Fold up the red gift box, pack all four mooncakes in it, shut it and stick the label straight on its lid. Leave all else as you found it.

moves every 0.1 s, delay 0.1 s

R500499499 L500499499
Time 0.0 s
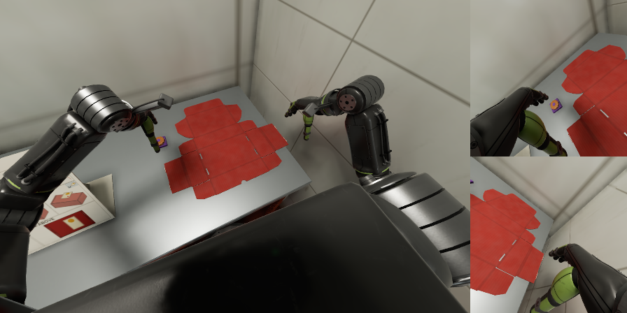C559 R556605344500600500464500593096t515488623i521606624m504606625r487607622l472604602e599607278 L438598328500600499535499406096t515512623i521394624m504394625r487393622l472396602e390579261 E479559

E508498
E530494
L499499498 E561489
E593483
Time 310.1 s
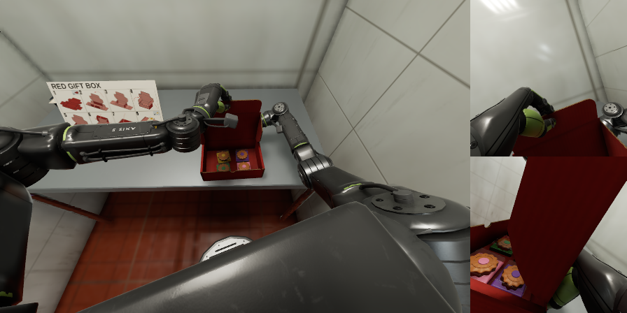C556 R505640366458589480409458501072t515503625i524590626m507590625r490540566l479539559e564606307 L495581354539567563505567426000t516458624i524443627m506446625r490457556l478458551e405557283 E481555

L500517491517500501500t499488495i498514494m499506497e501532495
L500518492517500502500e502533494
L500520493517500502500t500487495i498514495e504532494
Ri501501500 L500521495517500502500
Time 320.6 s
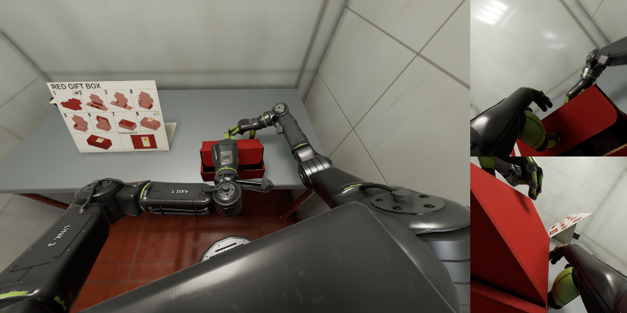C556 R505640366459589480409458501073t515503625i523591626m507590625r490540566l479539559e564607306 L497612331496578562505562422049t515485624i524420625m506420625r490460566l478461560e424592280 E481555

L499503500508499500500t501497500i500501500m500501500
L499507498514500501500t501493500i500502500m500502500r500500499l500500499
Ri501500499 L499511496515500502500r500500498l500499498e501518487
L500513495513500501500m500501499r500500497e503525481
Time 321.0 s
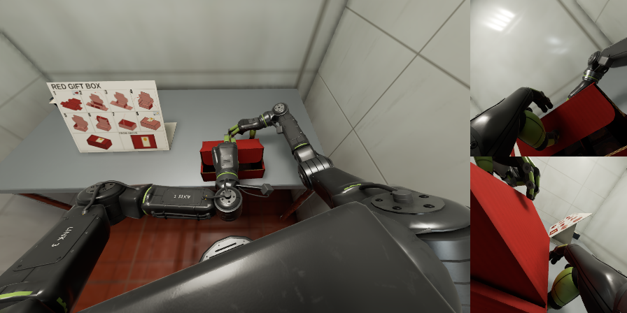C556 R505640366459589480409458501073t515503624i523591626m507590625r490540566l479539559e564607306 L497613330495569572505572431041t514480624i524423625m506423625r490460566l478461559e424596277 E481555

L501514494509500501500t501499500e503523482
L501514494l501500499e503515487
L500512495502500500500t501497500i500504500m500504500e502508493
Ri501501501 L499508496
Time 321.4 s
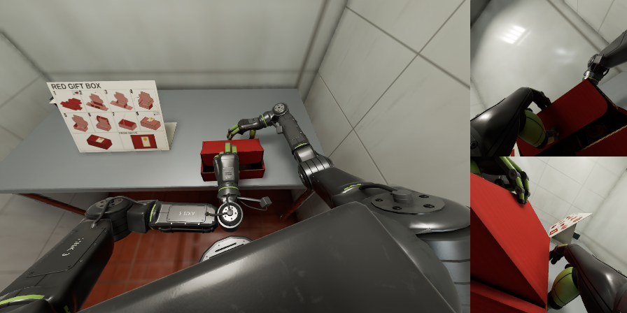C556 R505640366459589480409458501073t515503624i524590625m507590625r490540566l479539559e564607306 L498619328494562578504579438039t514478624i524423625m506423624r490460563l479460557e425604271 E481555

Lt501496500
L499501500t501494500i499504500m500503500
Lt501494499m500503500
hold
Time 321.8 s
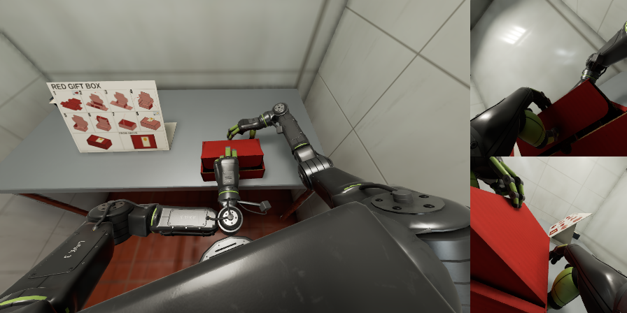C556 R505640366458589480409458501073t515503624i524591626m507590625r490540566l479539559e564607306 L498620327495561579504579439037t514478624i524425626m506425625r490460563l479460557e425604270 E481555

L499500500
L499504499496499500500
L499507497490499499500
L499505497486500499500
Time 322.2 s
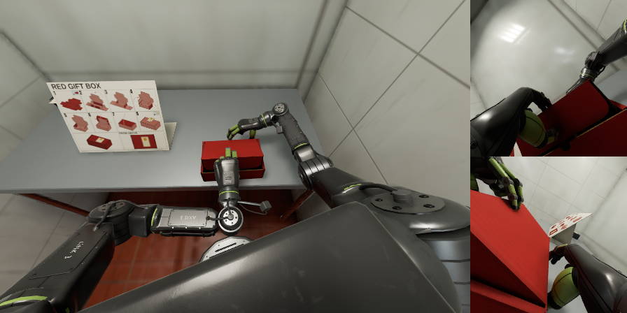C556 R505640366458589480409458501073t515503624i524591626m507590625r490540566l479539559e564607306 L498622326495566575505575434036t515477624i523426626m506426625r490460563l479460557e425605270 E481555

Ri500500499 L499502499485500499500
L499501500484499499500e500495505
Rt501501500 L499500499483499499500t501495499i500503499m500503499
Ri500501500 L499500499484500499500i500504500m500503500
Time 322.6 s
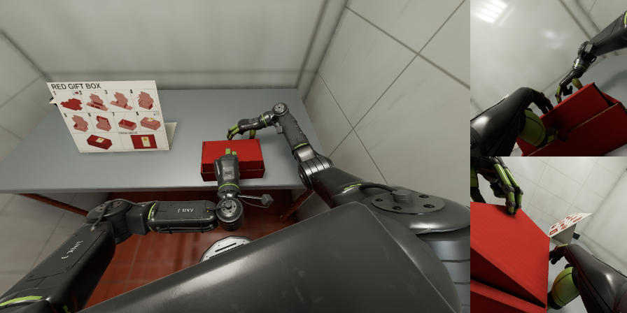C556 R505640366458589480409458501072t515503624i524591625m507590625r490540566l479539559e564607306 L498624325495582557506557418030t515473623i523428625m506428625r490460563l479460557e425603271 E481555

L499501498484500499500t500498500i500503500m500503500
Ri500500501 L499501498484500498500i500503500m500503500
L500502498484500498500t500498500i500503499m500503499
Rt501500499 L500502499490500499500r500499499e502496504
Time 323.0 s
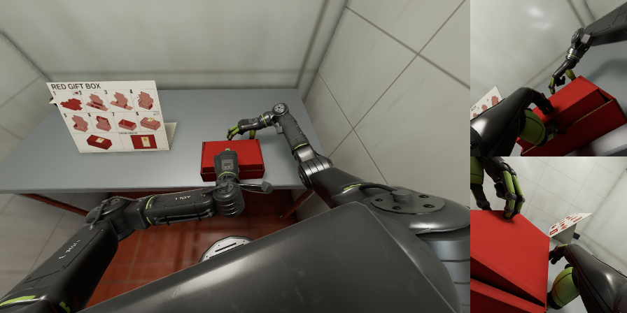C556 R505640365459589480409458501072t515503624i524591626m507590625r490540566l479539559e564607306 L498625324497594535507535407025t516470623i523431625m506429625r490460563l479460557e427603272 E481555

L500500499l500500499
Lt500499500i500502500m500503500
Rt500499501 Lt500498500i500502500m500503500r500500499l500500499
Rt499499501 L499500499498500500500t500496500i500503500m500504500r500500498l500499498
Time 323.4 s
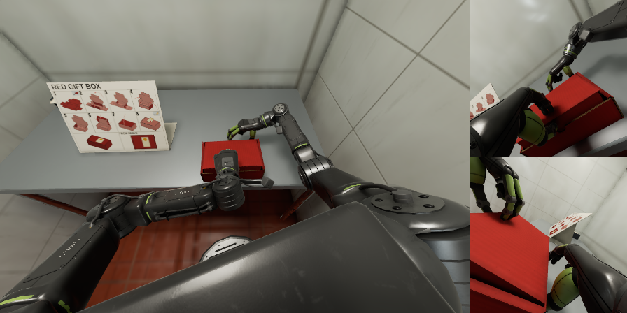C556 R505640365458589480409458501072t516503624i524591626m507590625r490540566l479539559e564607306 L498625324497594533507533406022t516469623i523433625m506431625r490459562l479460556e427602272 E481555

L500502499495500500500t499506502i500499501m500501501r500501503l500501503
R500499499 L500503499494500499500r500501505l500501504
L500503499494500499500t499507501i500498501
L499505499493500499500t500503500i500499500
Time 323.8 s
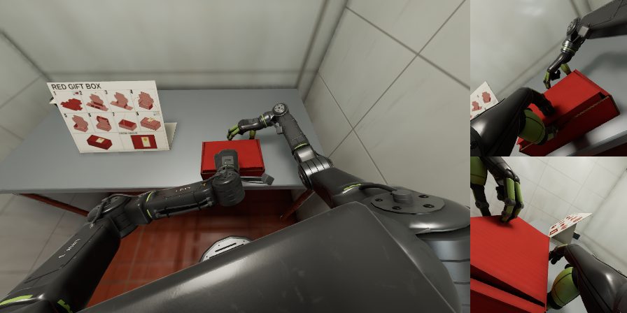C556 R505640366458589480409458501073t515503624i524591626m507590625r490540566l479539559e564607306 L498627323498597525507525403027t515474625i523432626m506432625r490460566l478461559e427602273 E481555

L499508499492500499500t500501500
L500508499493500499500
L500506499495500500500
Lm501500500
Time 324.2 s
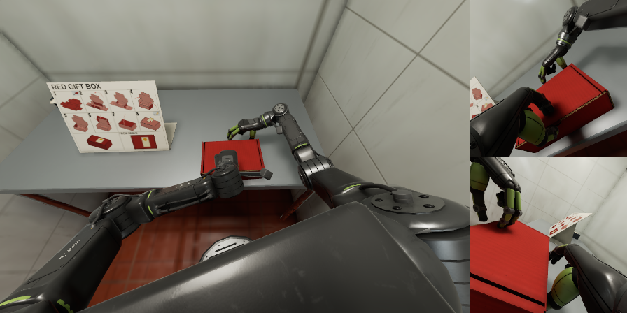C556 R505640366458589480409458501073t515502624i524591626m507590625r490540566l479539559e564607306 L498630323499599515507515401029t515475625i523432626m506431626r490460566l478461559e428603272 E481555

L499501498
hold
Lm500501500
hold
R502498502 L500490499
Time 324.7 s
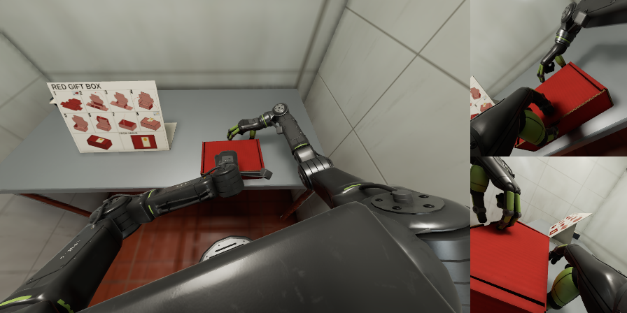C556 R505640366458589480409458501073t515502624i524591626m507590625r490540566l479539559e564607306 L498631323498599514507514401029t515475625i523431626m507431626r490460566l478461559e428603272 E481555

R505497506500501500500 L500477499e501491509
R509496509500502500500 L497471500500502499500e497487510
R512496509500502500500 L493473501501504499500
R517495509500503501500 L486477503503508500500
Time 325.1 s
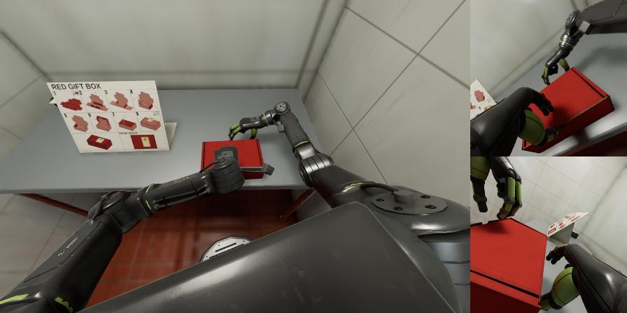C556 R508640369458589481409458503073t515502624i524591626m507590625r490540566l479539559e565604309 L497622323499599515505515401028t515475625i523431626m507432626r490460566l478461559e427599275 E481555

R522494508500504501500 L481481505505512500500
R524493507500504500500 L478483507506514499500
R525492507500505500500 L477483507506515499500
R527490506501506501500 L475484506506516499500
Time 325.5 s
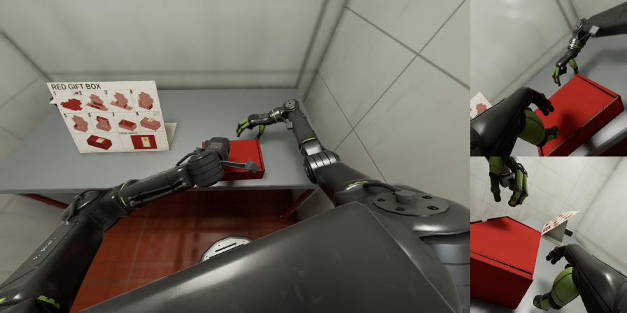C556 R518638373456588483410457508073t515502624i524591626m507590625r490540566l479539559e570602309 L490614326503598522487522403028t515475625i523431626m507432626r490460566l478461559e412594272 E481555

R529489504502507501500 L474486505506516499500
R531485500502510501500 L473487503505516499500e460481479
R532481495503513502500 L472488501503516499500
R534479493504514502500 L470489501503516498500
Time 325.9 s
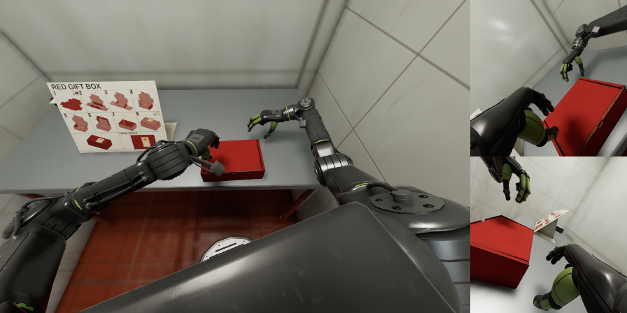C556 R532632375453588491413455519073t515502624i524591626m507590625r490540566l479539559e580605302 L479608329510596527465529411028t515475625i523431626m507432626r490460566l478461559e395586263 E481555

R534479493504514503500 L470490501503516498500
R528483494503511502500 L475491501502513499500
R520487495502508502500 L482493500502509499500
R510492497501505501500 L489496500501505499500
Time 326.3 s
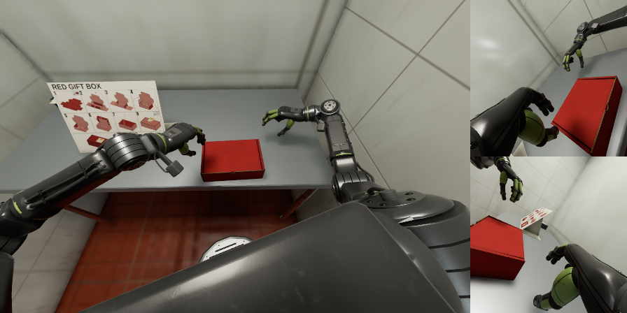C556 R545624373449586505419451533073t515502624i524591626m507590625r490540566l479539559e589608292 L468604330518594528447533422028t515475625i523431626m507432626r490460566l478461559e384578254 E481555

R503497498
hold
R500499499 L500499499
Rt500502500i500499500m500498500
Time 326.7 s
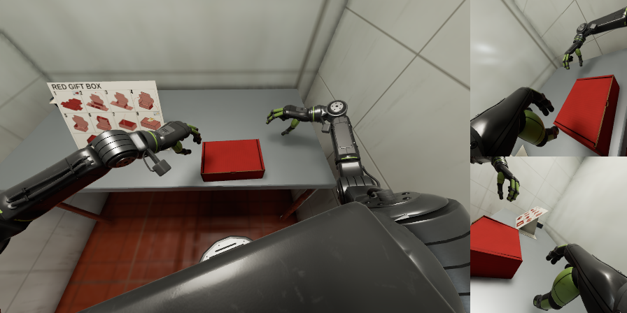C556 R547623373449586507421450535073t515502624i524591626m507590625r490540566l479539559e589608291 L466604330520594528445534423028t515475625i523431626m507432626r490460566l478461559e383577253 E481555

R499486499t500511500i500489500m500488500
R499469499t500511500
R500460499t500511500i500490500m500488500
R499459498t500510500i500489500m500488500
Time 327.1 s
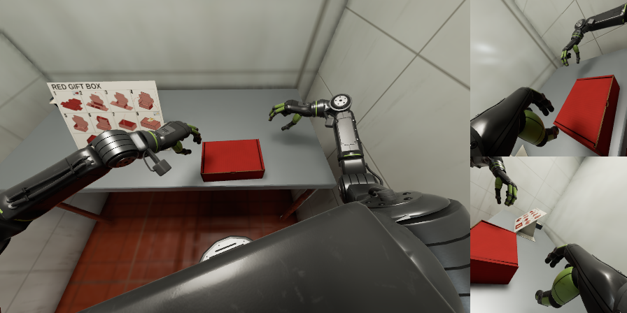C556 R547613373449586507421450535051t515513625i524580626m507578625r490540566l479539559e591605293 L466603330520594528445534423028t515475625i523431626m507432626r490460566l478461559e383577253 E481555

R499466498t500509500i500488500m500488500
R499476499t500510500i500487500m500488500
R499487499t500510500i500487500
Rt500511500i500493500m500494500
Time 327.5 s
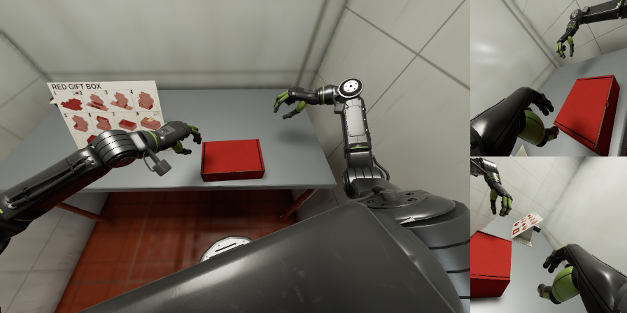C556 R547602373449586507421450535023t515525625i524564626m507564626r490540566l479539559e593602296 L466603330519594528445534423028t515475625i523431626m507432626r490460566l478461559e383577253 E481555

Rt500502499i500497499m500498499
Rt501510497i499493498m499492498r500500498l500500499
Rt500502500i500499500m500499500r500499500l500499500
Rt500509498i499496499m500497499r500500499l500500499
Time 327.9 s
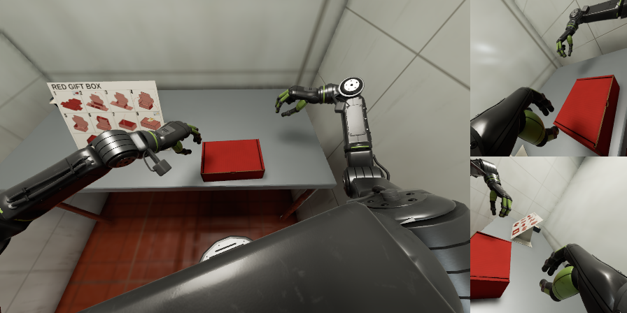C556 R547602373449586507421450535008t516534623i523557625m506557624r490540565l479539559e593602296 L466603330520594528445534423028t515475625i523431626m507432626r490460566l478461559e383577253 E481555

Rt501515495i499493497m500494497r500500497l500500498 L500498499501501499500
Rt500498500i500501500m500501500r500500501l500500501 L500496500501500497500
Rt500499500i500501500m500500501r499500500l501500500 L500495500501500496500e501507497
Rt499492503i501505502m500505502r500500502l500500502 L501494500502500495500e503512496
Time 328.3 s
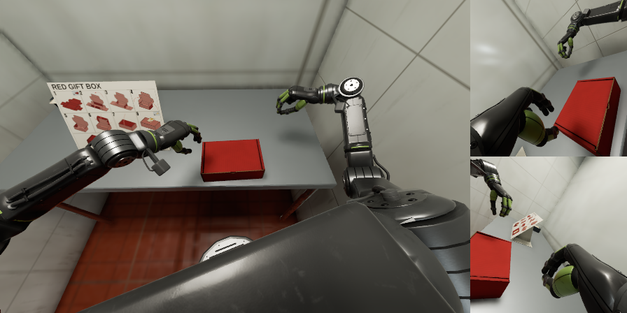C556 R547602373449586507421450535003t516538622i523557624m506557624r490540565l479539559e593602296 L466602331523593529446537424028t515475625i523431626m507432626r490460566l478461559e383578252 E481555

Rm500503501 L501493501502499493500e504515494
L500491502502499492500e505517493
Rt500499501 L498490503503498491500e506519491
L494489504504497490500e506521488
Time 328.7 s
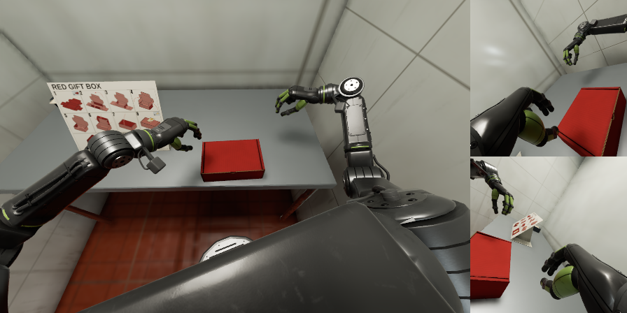C556 R547602373449586507421450535010t515534624i524559625m506560625r490540566l478539560e593602296 L467599332533589532452545425028t515475625i523431626m507432626r490460566l478461559e385586249 E481555

L490489504504496489500e507523485
L486490504504495488500e508525483
L480490504505494488500e509525480
L474492504505492488500e510525477
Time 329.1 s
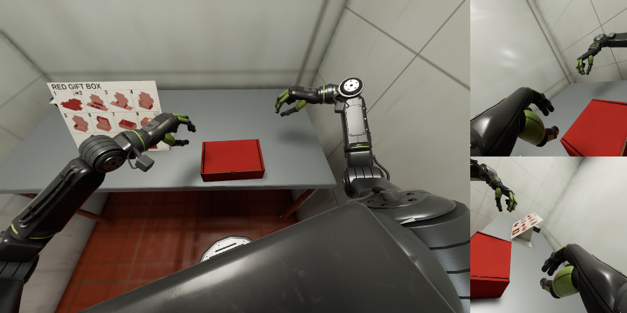C556 R547602373449586507421450535010t515534624i524559625m506560625r490540566l478539560e593602296 L462594335545579541467557425028t515475625i523431626m507432626r490460566l478461559e388596241 E481555

L468494503505490489500e511524474
L460497501505488489500e513524471
L453501498505487490500e514523468
L447506495505485491500e514521465
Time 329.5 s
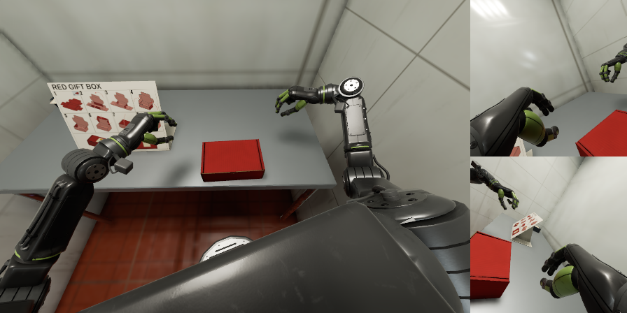C556 R547602373449586507421450535010t515534624i524559625m506560625r490540566l478539560e593602296 L445592337549568554490566426028t515475625i523431626m507432626r490460566l478461559e393606228 E481555

L441509490504483492500e515519463
R500498499 L436512484503482494500e516516461
L433516478502481496500e517512460
L431518471502480498500e517509458
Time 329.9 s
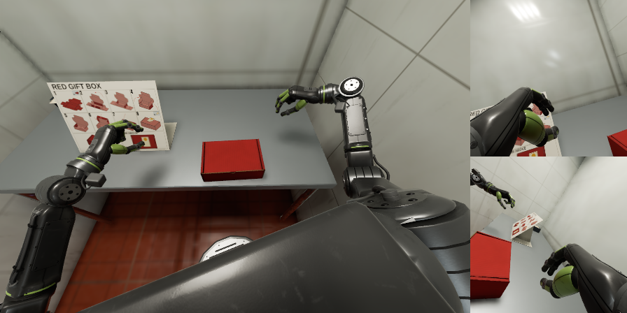C556 R547602373449586507421450535010t515534624i524559625m506560625r490540566l478539560e593602296 L417597331539561570517570430028t515475625i523431626m507432626r490460566l478461559e400613211 E481555

L430519464501480500500e517505458
L430520458499479502500e517502459
L432518452498479503500e517498459
L436516447497480505500e517495460
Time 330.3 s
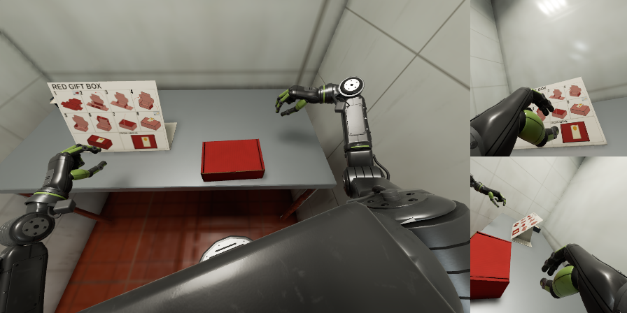C556 R547602373449586507421450535010t515534624i524559625m506560625r490540566l478539560e593602296 L385605314514561578536570438028t515475625i523431626m507432626r490460566l478461559e407613192 E481555

L440512443497481506500e517492462
L444508441496482507500e516490465
L449504441495484508500e514488468
L455500442495485509500e513487470
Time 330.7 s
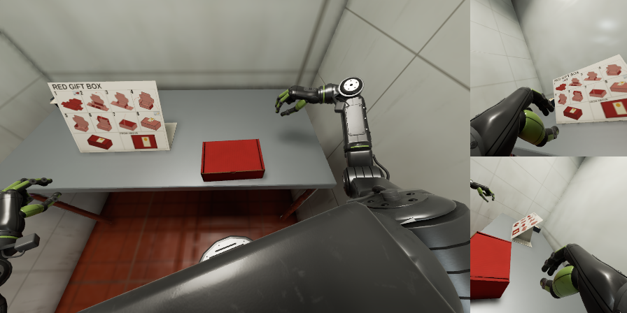C556 R547602374449586507421450535010t515534624i524559625m506560625r490540566l478539560e593602297 L359609289487565574544571445028t515475625i523431626m507432626r490460566l478461559e413608176 E481555

L461497445495486509500
L466494448495487508500
L472491454495489508500
L477490460496491507500
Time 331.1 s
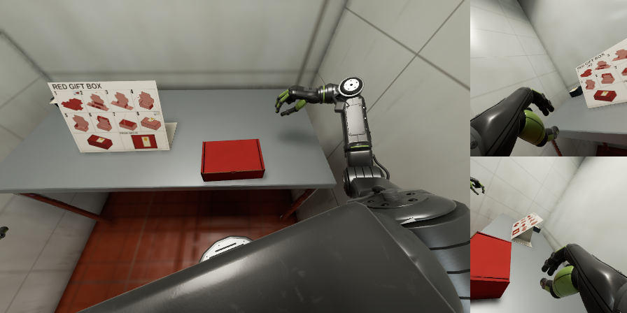C556 R547602374449586507421450535010t515534624i524559625m506560625r490540566l478539560e593602297 L343607266465567565545573449028t515475625i523431626m507432626r490460566l478461559e418602165 E481555

L481491466496493506500
L485491472496494505500
L490492479497495504500
L494495487499497503500
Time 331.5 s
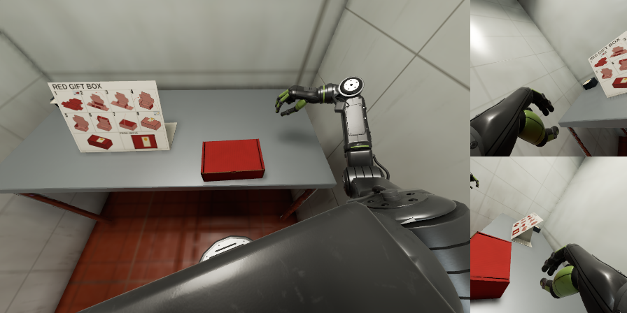C556 R547602374449586507421450535010t515534624i524559625m506560625r490540566l478539560e593602297 L336603254454567558544574449028t515475625i523431626m507432626r490460566l478461559e420597160 E481555

L496497494499499502500
L498498498
L500499500
hold
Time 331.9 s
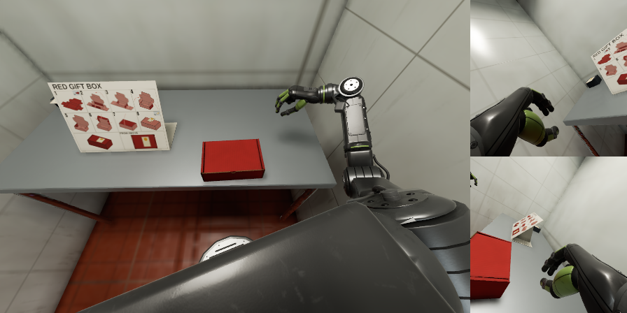C556 R547602374449586507421450535010t515534624i524559625m506560625r490540566l478539560e593602297 L334603252452567557543574449028t515475625i523431626m507432626r490460566l478461559e420596159 E481555

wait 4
L501500501
hold
hold
hold
